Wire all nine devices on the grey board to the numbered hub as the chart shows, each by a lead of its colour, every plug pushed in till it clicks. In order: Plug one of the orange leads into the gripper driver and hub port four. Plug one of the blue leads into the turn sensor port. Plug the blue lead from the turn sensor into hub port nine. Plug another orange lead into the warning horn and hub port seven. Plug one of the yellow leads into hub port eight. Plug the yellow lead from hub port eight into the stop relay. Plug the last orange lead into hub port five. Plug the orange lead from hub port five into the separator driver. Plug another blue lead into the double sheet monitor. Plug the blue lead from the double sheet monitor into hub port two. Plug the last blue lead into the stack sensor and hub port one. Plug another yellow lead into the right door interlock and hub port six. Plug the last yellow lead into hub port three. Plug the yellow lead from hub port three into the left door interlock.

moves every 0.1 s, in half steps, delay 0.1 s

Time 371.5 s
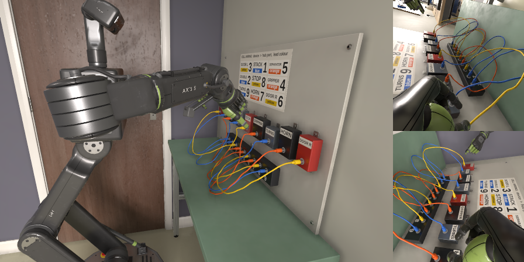C517 R539542416569571513492490599012t515528624i515565625m506544574r490540566l478539560e458517333 L513560579558580515474501597011t516472625i515435625m506457572r490461564l479461558e410531591

L472448422496486483500m500499502r500499502l500500501
L479450426497486485500
L484454435497490485500
L486464450496494489500
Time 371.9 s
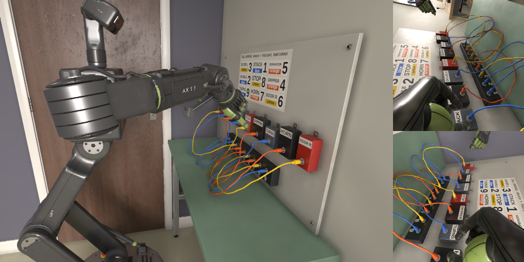C517 R539542416569571513492490599012t515528624i515565625m506544574r490540566l478539560e458517333 L507550563566573520465507593011t515472624i515434625m506457574r490460566l479461559e397527592

L491474467
L493486484
L497494493500500500500
hold
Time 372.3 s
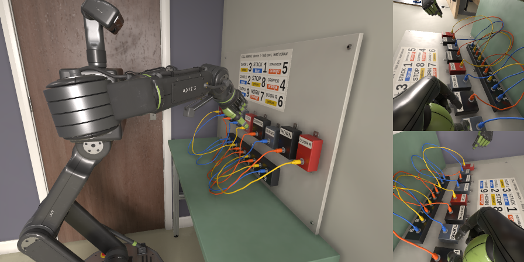C517 R539542416569571513492490599012t515528624i515565625m506544574r490540566l478539560e458517333 L506545557568571520463509593011t515472624i515434625m506456574r490460566l478461559e396526592

hold
hold
hold
hold
